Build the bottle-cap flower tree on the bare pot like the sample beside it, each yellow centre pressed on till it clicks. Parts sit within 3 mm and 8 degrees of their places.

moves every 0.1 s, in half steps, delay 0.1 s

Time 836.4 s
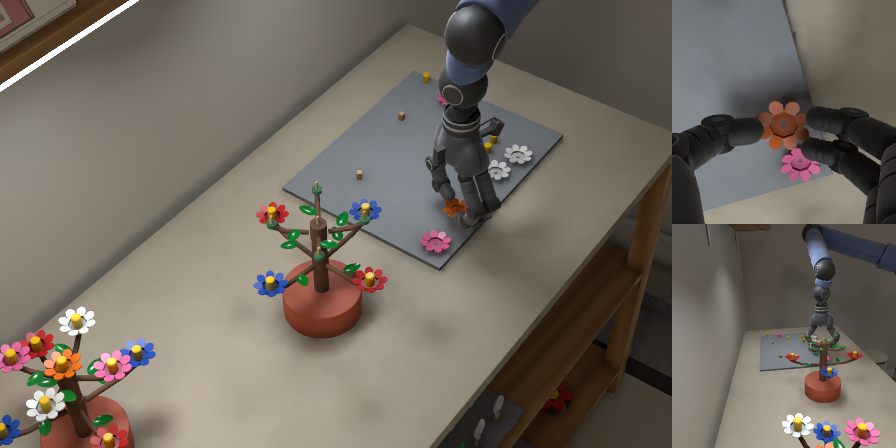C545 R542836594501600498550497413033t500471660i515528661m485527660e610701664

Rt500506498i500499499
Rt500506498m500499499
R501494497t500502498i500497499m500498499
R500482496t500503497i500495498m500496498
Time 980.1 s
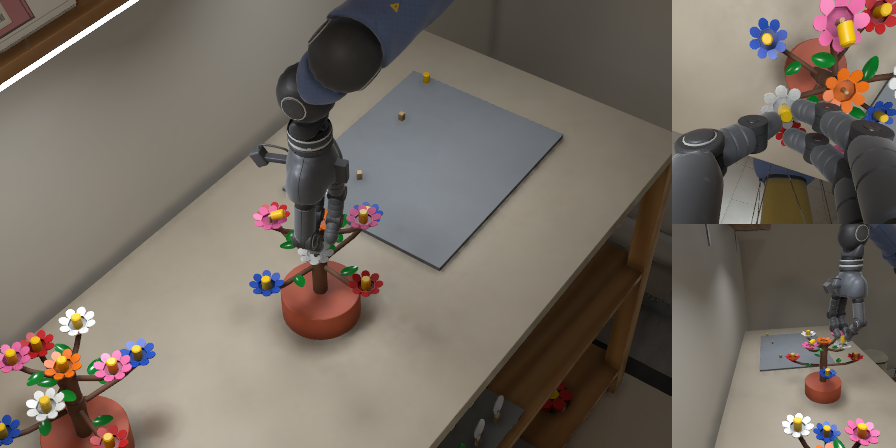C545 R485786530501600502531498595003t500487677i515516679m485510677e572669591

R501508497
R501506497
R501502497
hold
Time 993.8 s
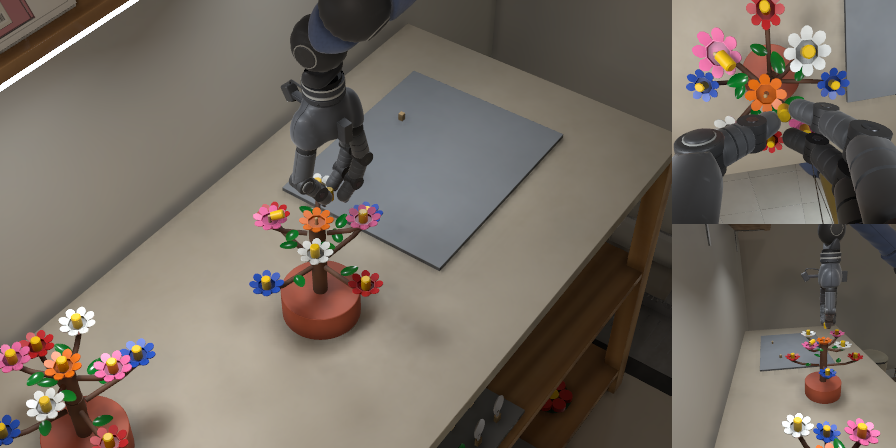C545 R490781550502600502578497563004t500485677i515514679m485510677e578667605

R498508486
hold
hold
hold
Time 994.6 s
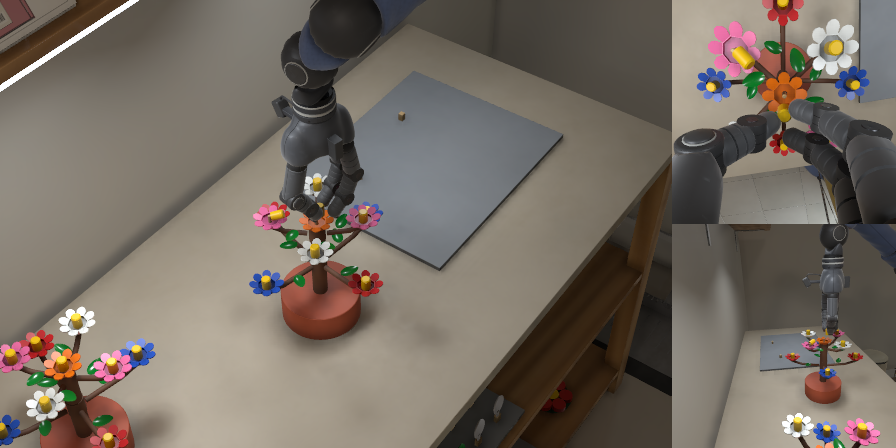C545 R486784546501600501578498563004t500485677i515514679m485510677e575670602

R499514503
R501508497
R501506497
R501506497
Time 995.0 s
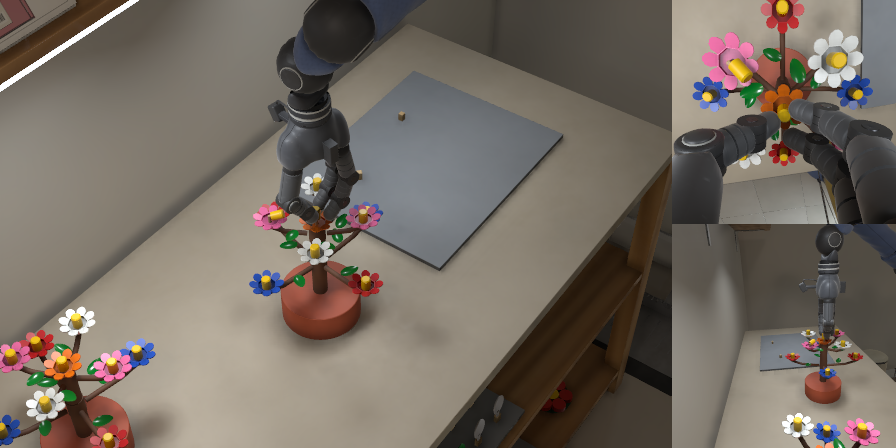C545 R484788547501600501578498563004t500485677i515514679m485510677e574672603

R501504497
hold
hold
hold
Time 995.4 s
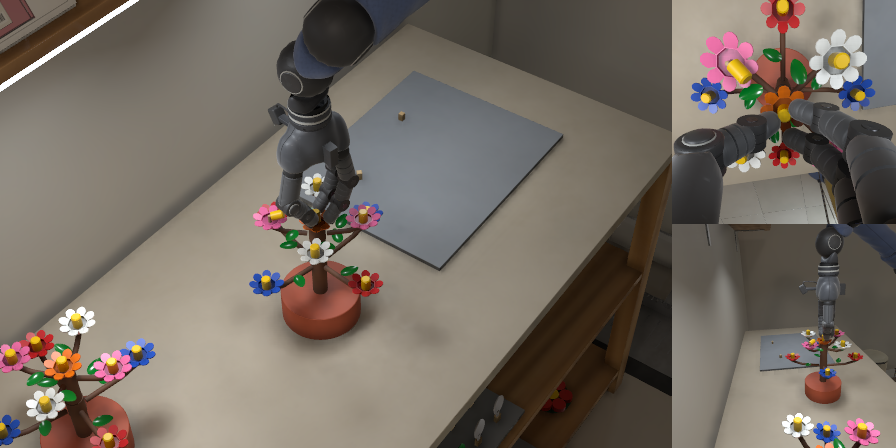C545 R484789547501600501578498563004t500485677i515514679m485510677e574673603

Rt500502499i500498499
Rt500501500i500499500
Rt500498500i500502500m500502500
Rt500497500i500503500m500503500
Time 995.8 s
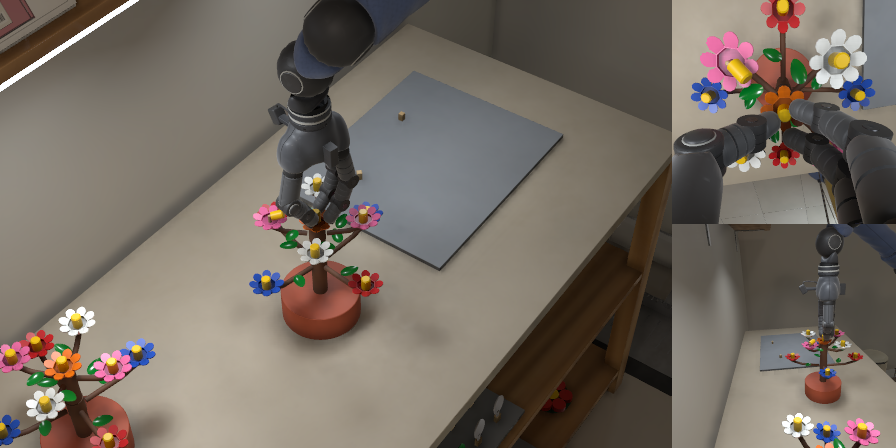C545 R484789547501600501578498563004t500485677i515514679m485510677e574673603

Rt500495500i500504500m500505500
Ri500504500m500505500
Ri500502500
Rt500500499i500500499m500503500
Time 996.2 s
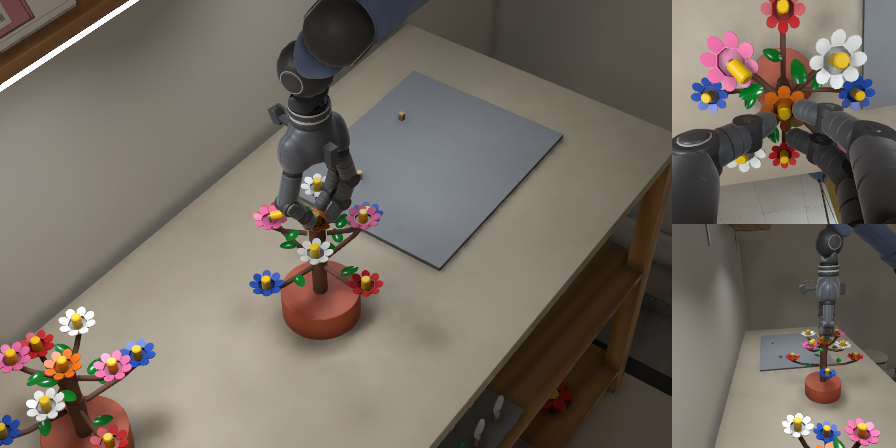C545 R484789547501600501578498563011t500481677i515517679m485513677e574673603

R504492500m500502501
R506480504
R510478511499500503500
R516486521497500504500
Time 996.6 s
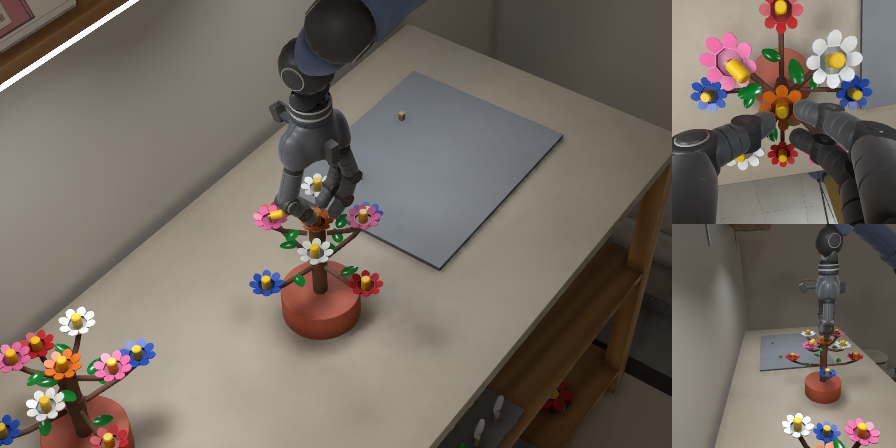C545 R485788548501600501578498563014t500481677i515518678m485517678e575672604

R517498523497500504500
R508508512
R503512501
R502514495
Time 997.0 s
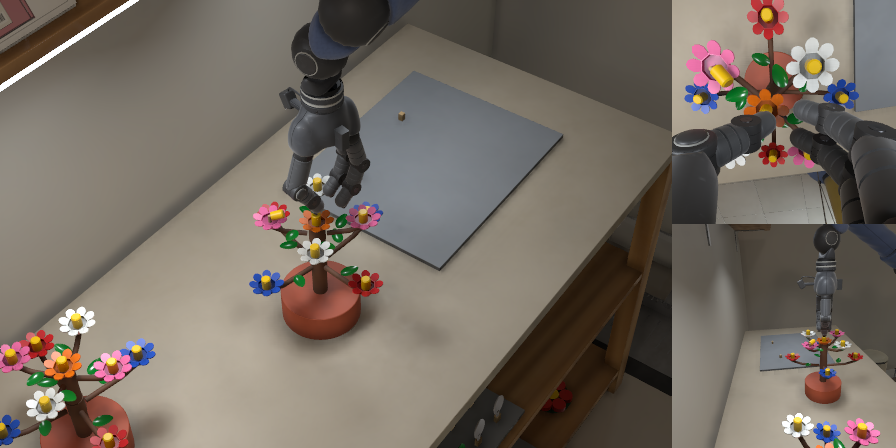C545 R487787552499600499578501563014t500481677i515518678m485517678e578671610

R503514496
R504518498
R504520500t500497502
hold
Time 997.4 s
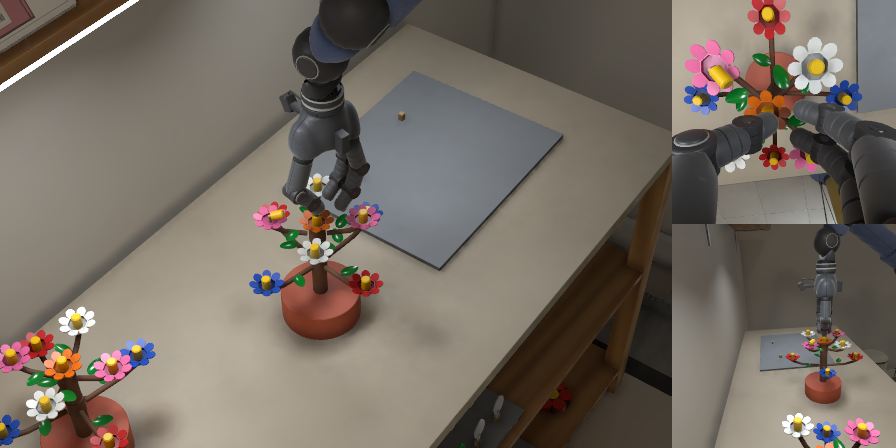C545 R487788552498600499578502563011t500483675i515518678m485517678e578672611

Rt500496503
hold
Rt500495504
R504512500
R504502500t500494504
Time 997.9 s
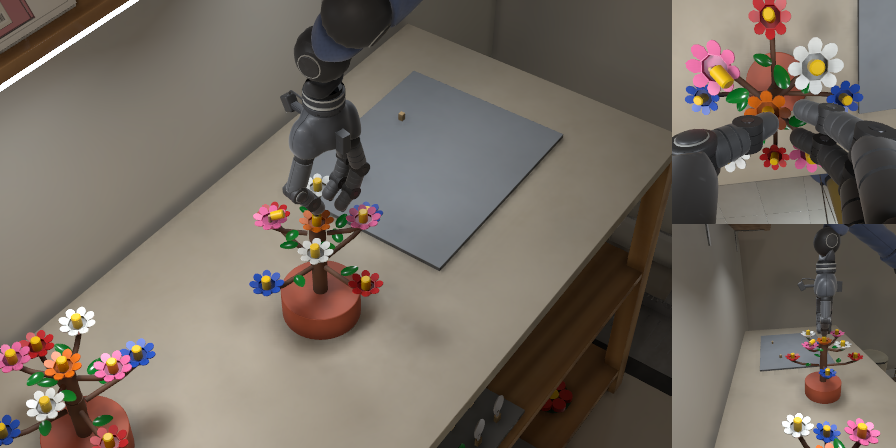C545 R487788552497600499578503563011t500483675i515518678m485517678e578673612

R504484498t500484503i500508500m500509500
R501458497t500475501i500517500m500518500
R498430496t500473499i500523500m500523500
R496412497t500482498i500522500m500522500e516456468
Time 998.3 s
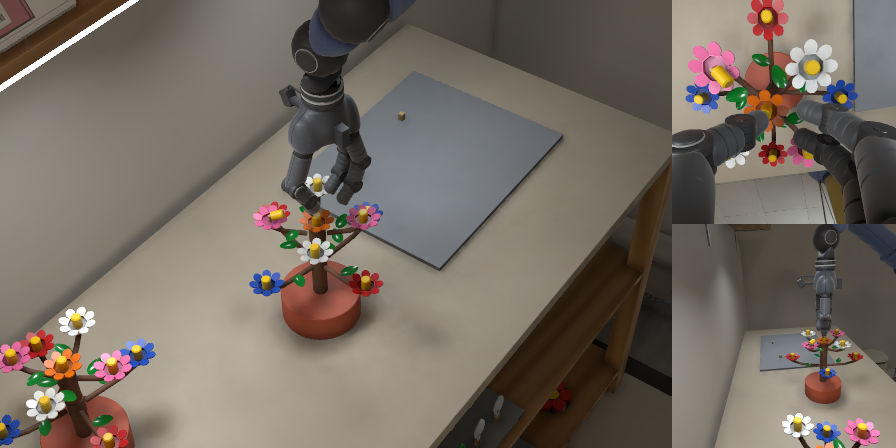C545 R487784552499600499578502563032t500469679i515524678m485524678e579670611

R489408501501500497500t500492499i500514500
R479412503t500499499
R472420506
R471432505
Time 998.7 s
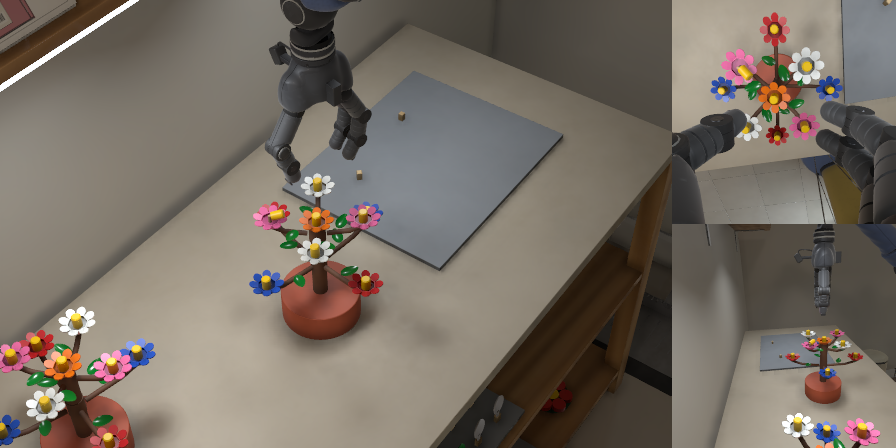C545 R485765553500600499578501563069t500452677i515544678m485544678e583661603

R478446504
R485464501
R491478500
hold
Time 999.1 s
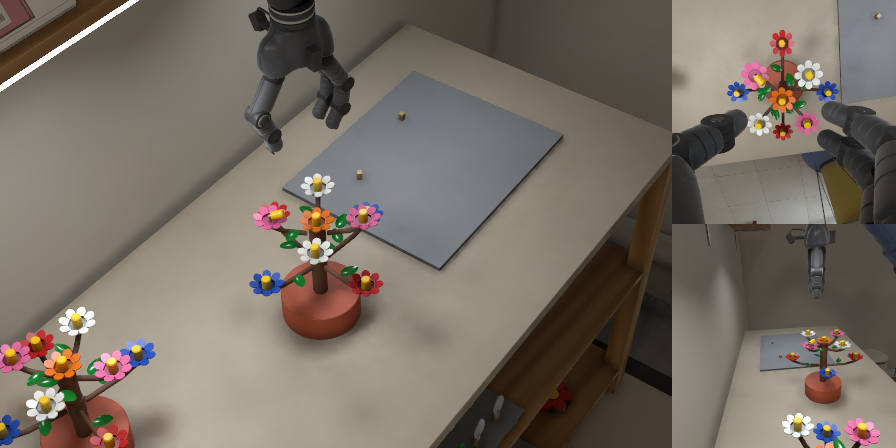C545 R479753554500600499578500563069t500453677i515545678m485545678e584657596

R501496497
hold
hold
R497512495t500509500i500492500m500491500
R494528492502496499500t500512500i500488500m500488500
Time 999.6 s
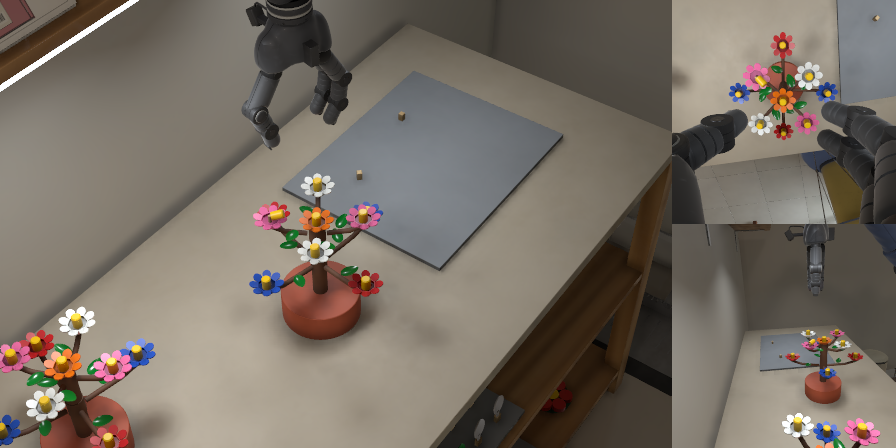C545 R479752555500600499578500563069t500453677i515545678m485545678e584656595

R490546487502488499500t500512500i500488500m500488500
R484558481502478499500t500512500i500488500m500487500
R484570479504470498500t500512500i500487500m500487500
R482574480504466498500t500513500i500487500m500487500
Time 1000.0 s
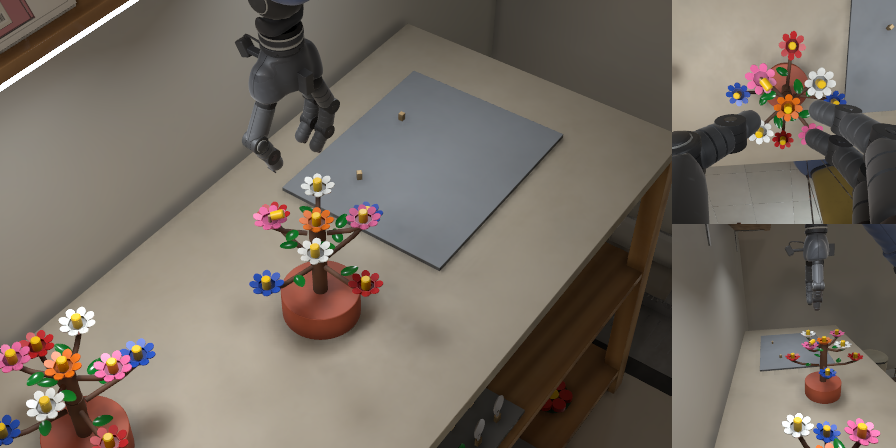C545 R476764552501600501569498572040t500468677i515531678m485531678e579661593

R484572479502468499500t500502499i500498499m500498499
R488564484502476499500t500503499i500497499m500497499
R492548488502486499500t500501500i500499500e479524488
R497534493t500505500i500496500m500496500e485520496
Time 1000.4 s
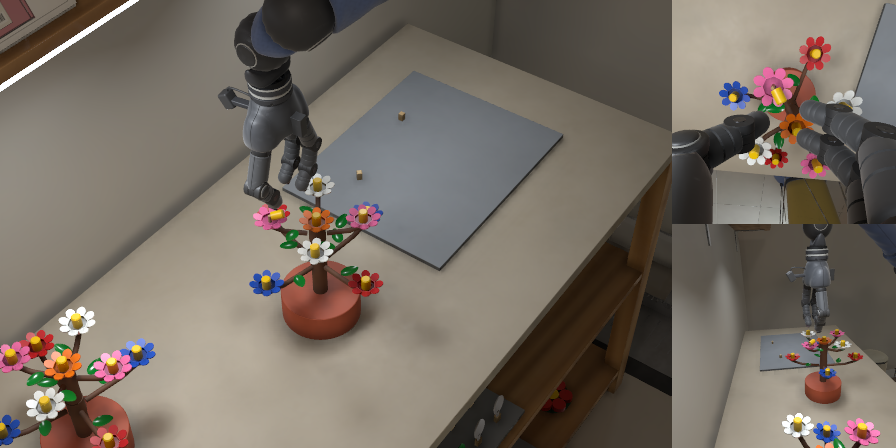C545 R472780549503600503553496585026t500475676i515524678m485524678e572667589

R500514496e492512502
hold
Rt500501500m500501500
R501498497t500502500i500498500m500499500
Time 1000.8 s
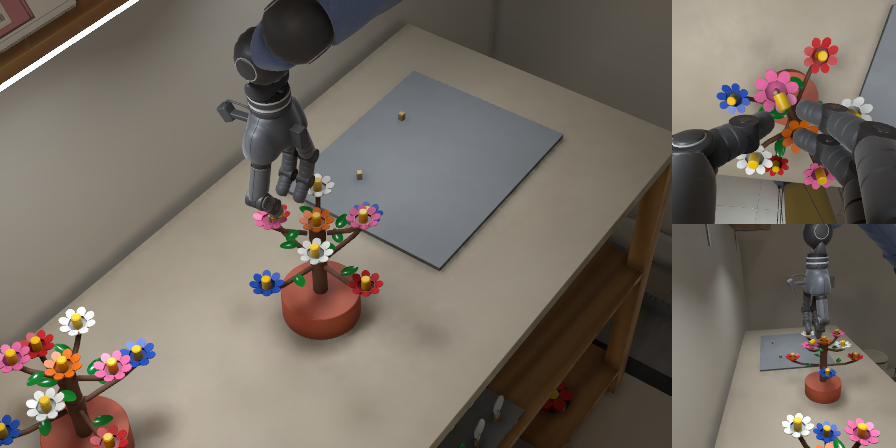C545 R472783548502600504552496585018t500479676i515521678m485520678e570669588

R501500497t500499500i500501500m500501500
R501510497t500501500i500499500m500498500
R502518499t500499500
R502516499t500502500i500498500m500499500
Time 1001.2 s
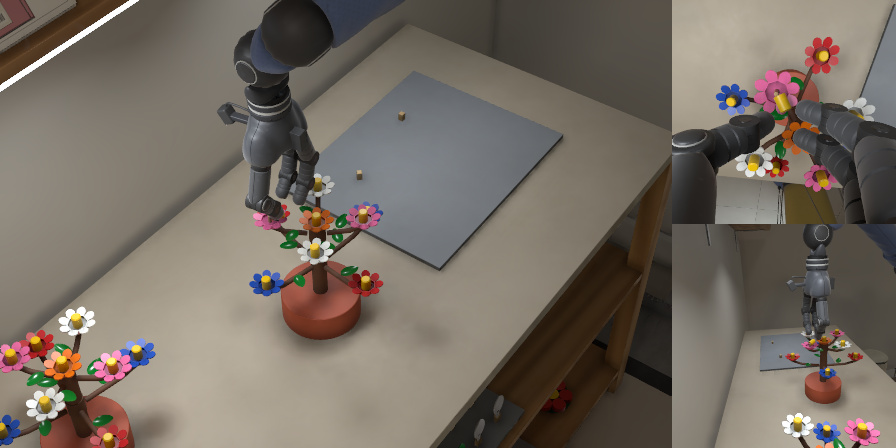C545 R472785548503600504552496585017t500480676i515520678m485520678e570669588

R501512497
R501508497t500499500i500499500
R501506497t500499500
R501504497
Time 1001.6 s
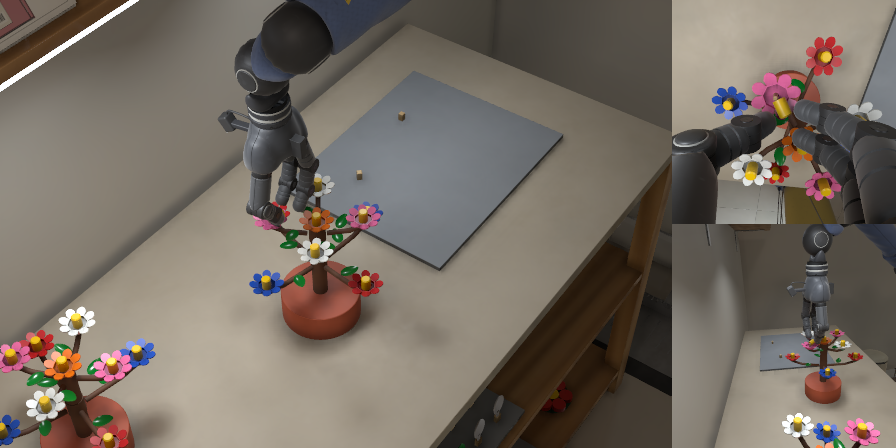C545 R472788548503600504552496585015t500480676i515519678m485519678e569671589

R503504496
hold
R502500499
hold
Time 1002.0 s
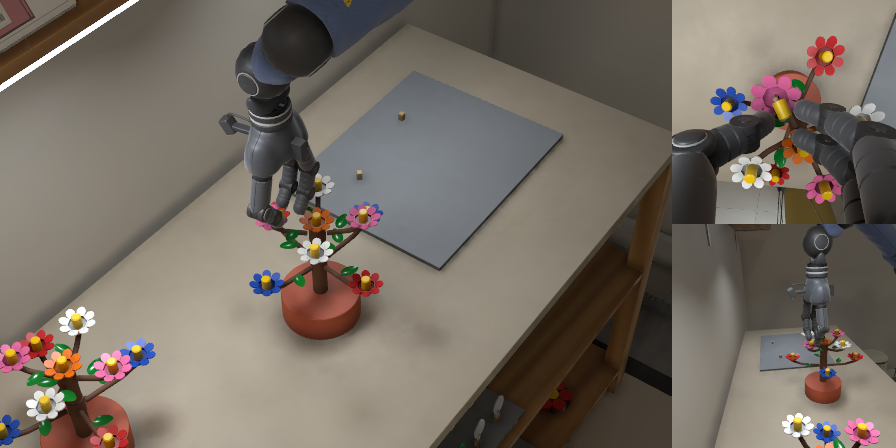C545 R472789548503600504552496585016t500480676i515519678m485519678e569672590

R501498497
hold
hold
hold
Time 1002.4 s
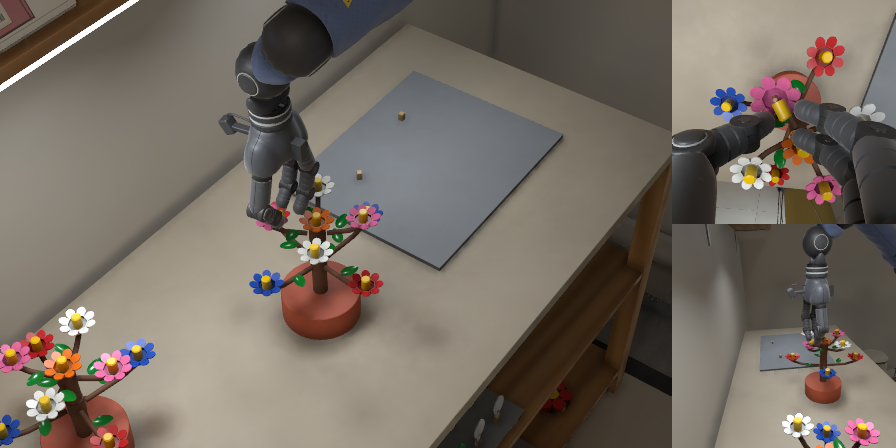C545 R472789548503600504552496585016t500480676i515519678m485519678e568672590

Rt500504500i500496500m500496500
hold
Rt500504500i500496500m500496500
Rt500504500i500496500m500496500
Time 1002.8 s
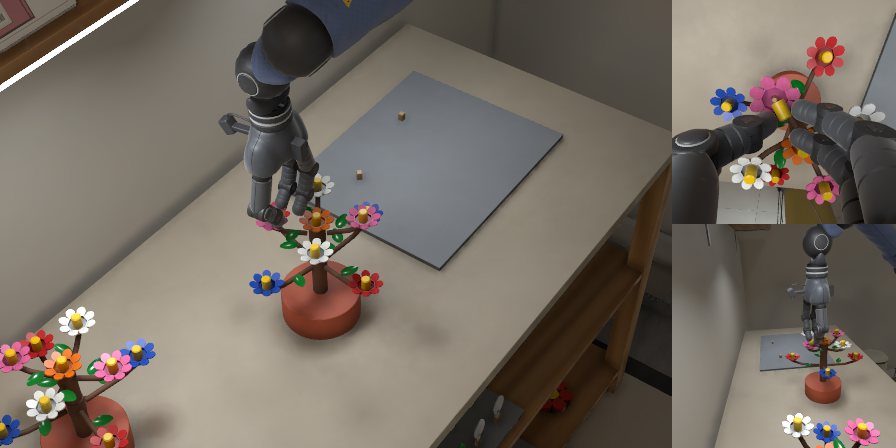C545 R472789548503600504552496585010t500483676i515516678m485516678e568672590

Rt500504500i500496500m500496500
Rt500504500i500496500m500496500
Rt500504500i500495500m500496500
Rt500499500i500501500m500496500
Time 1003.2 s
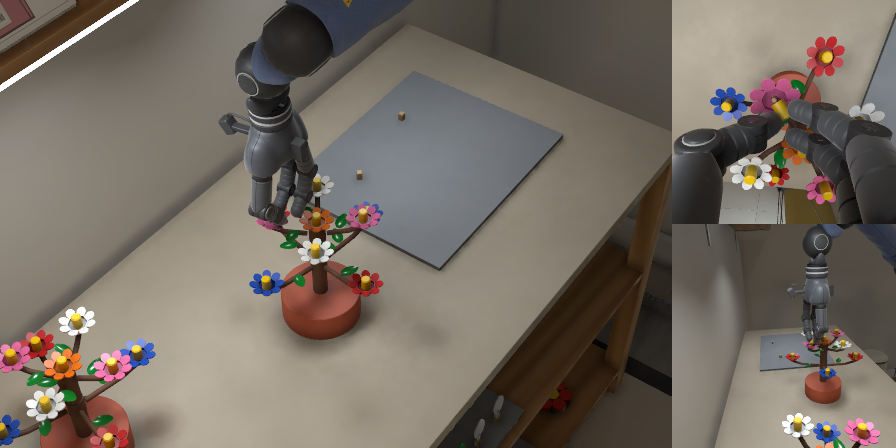C545 R472789548503600504552496585002t500487676i515512678m485512678e568672590

Ri500501500m500496500
Rt500501500i500499500m500500499
Rm500501500
hold
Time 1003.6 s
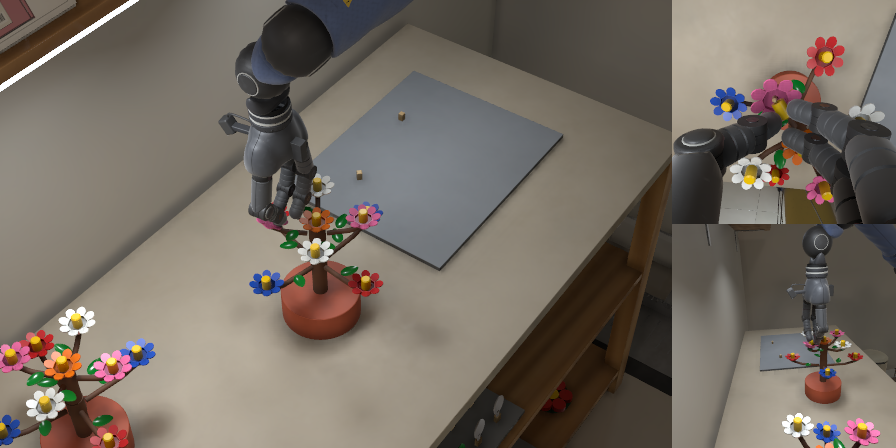C545 R472789548503600504552496585001t500486676i515512678m485509678e568672590

hold
hold
Ri500498499
hold
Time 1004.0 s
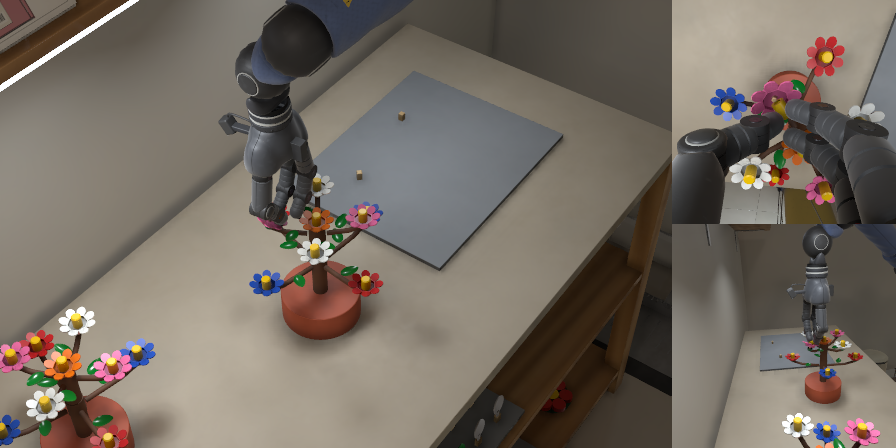C545 R472789548503600504552496585000t500489676i515510678m485510678e568672590

hold
R501496497i500499500
R501494497
R501494497
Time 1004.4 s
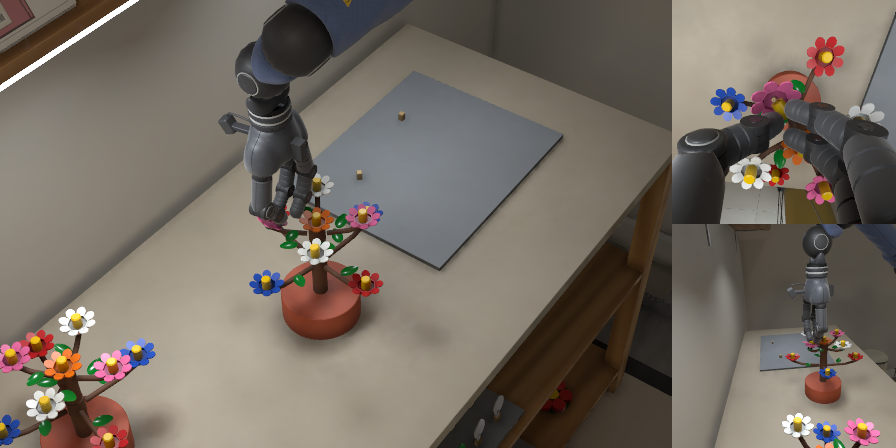C545 R471789548503600504552496585000t500489676i515510678m485510678e569672590

R503494496
R503494496t500501500m500499500
R501494497
R501494497
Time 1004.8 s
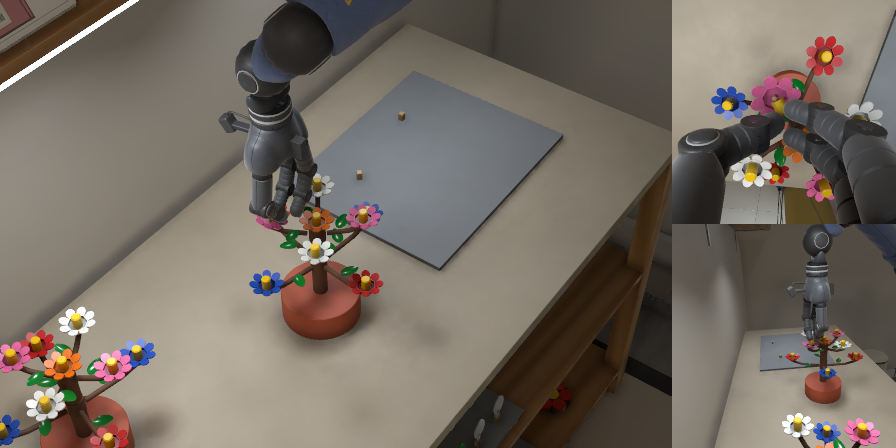C545 R472788548502600504552496585000t500489676i515509678m485510678e569671589

R502494499i500499500
R502492499t500501500
R501490497
R501486497
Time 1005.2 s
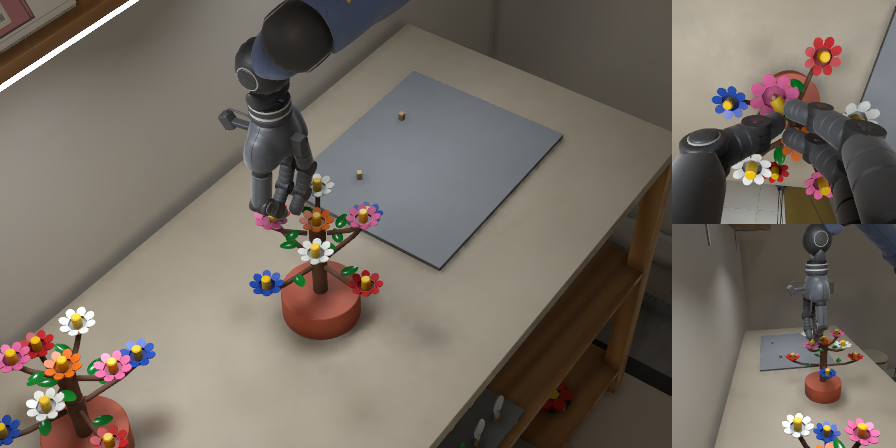C545 R472787549502600504552496585000t500490676i515508678m485509678e569671589

R501484497i500499500m500499500
R501482497
R503482496
R503488496t500501500
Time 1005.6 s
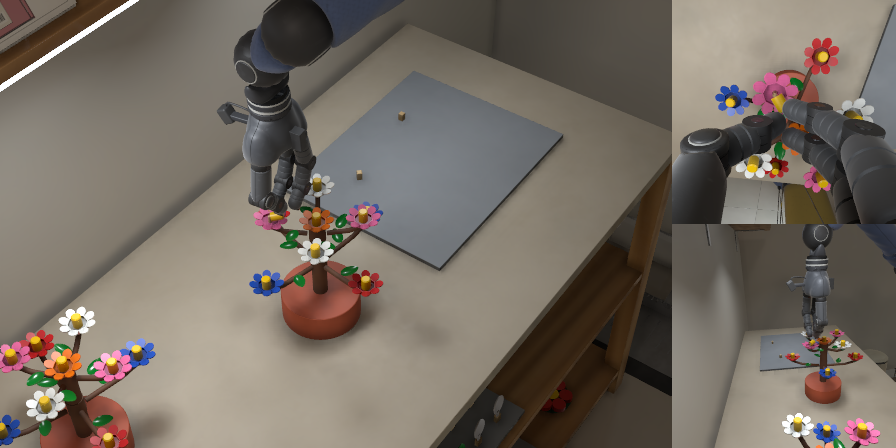C545 R472784548502600504552496585000t500491676i515508678m485509678e570669589

hold
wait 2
Rt500488504i500511504m500511504
Rt500468509i500534508m500525507
Rt500441507i500563505m500557506
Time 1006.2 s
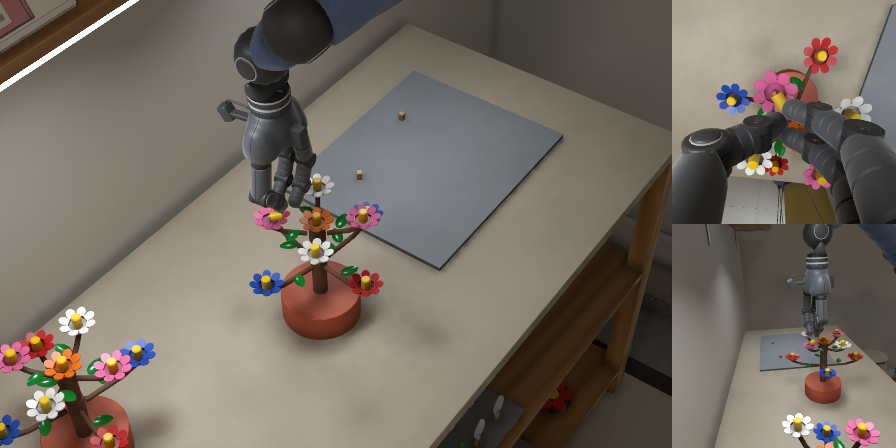C545 R472783548503600504552496585000t500490677i515509679m485510678e570669588

Rt500433498i500568498m500563500
Rt500451494
Rt500472493i500528493m500528495
Rt500486495i500513495m500518494
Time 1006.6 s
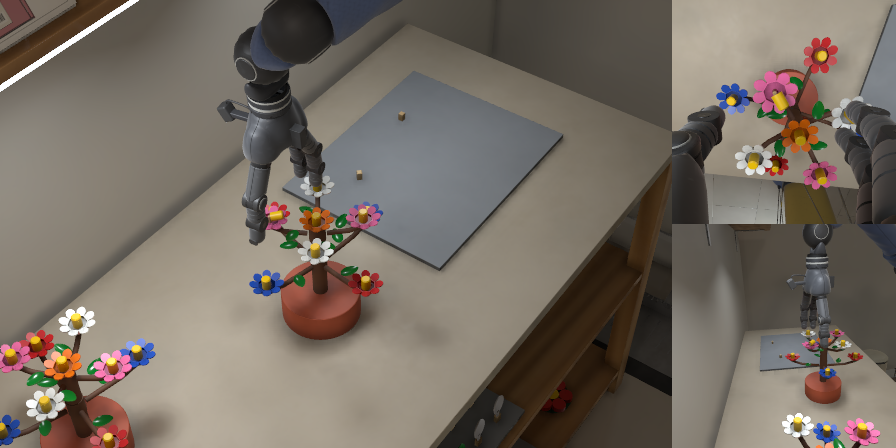C545 R472783548503600504552496585130t500422681i515578683m485572684e570669588

Rt500492497m500512496
Rt500500498i500499499m500503497
Rt500510499i500489500m500490499
Rt500511500i500488500
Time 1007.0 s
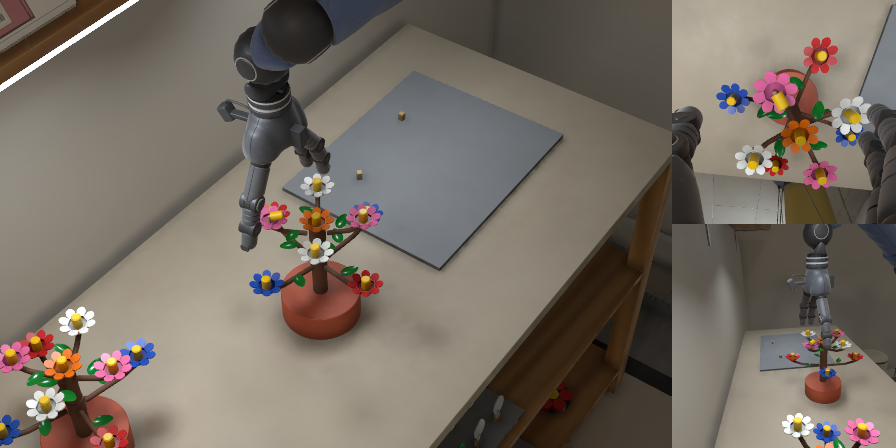C545 R472783548503600504552496585152t500409677i515589678m485588678e570669588

Rt500512499i500489499m500489499
Rt500509500i500490500m500489500
Rt500507500i500489500m500489500
Rt500505500i500488500m500488500
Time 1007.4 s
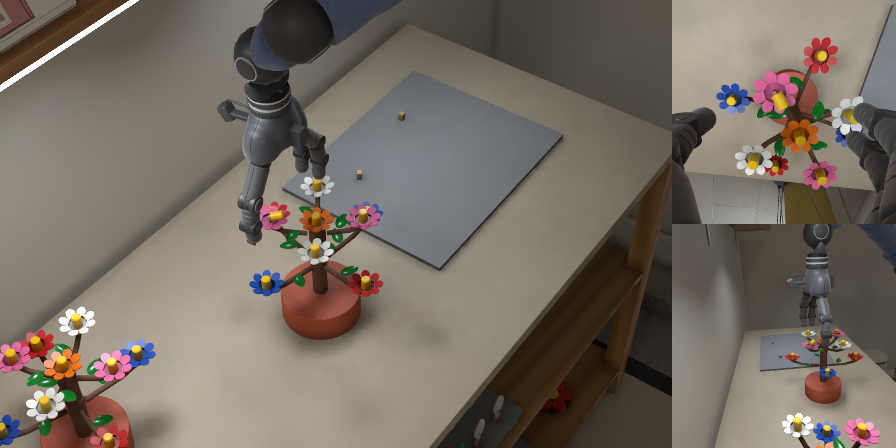C545 R472783548503600504552496585127t500424677i515574678m485574678e570669588

Rt500505500i500489500m500488500
Rt500507500i500489500m500488500
Rt500508500i500488500m500488500
Rt500509500i500488500m500488500
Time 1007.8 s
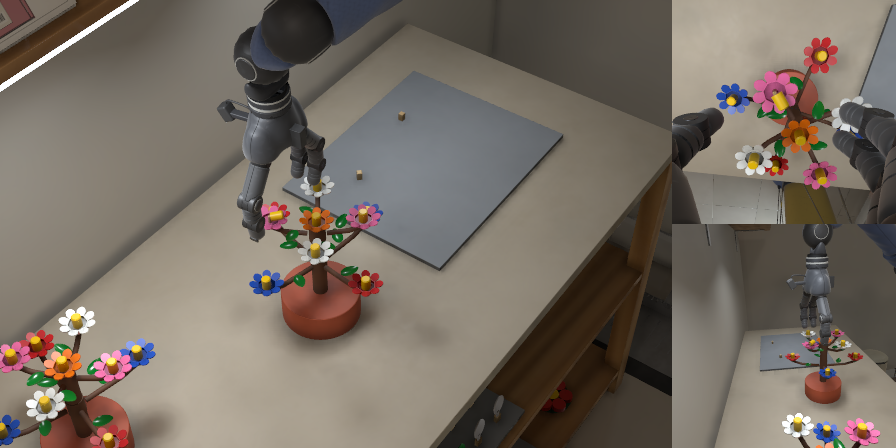C545 R472783548503600504552496585107t500431677i515561678m485559678e570669588

Rt500509500i500488499m500488496
Rt500509500i500488493m500488491
Rt500509500i500488488m500487485
Rt500509500i500487484m500488486
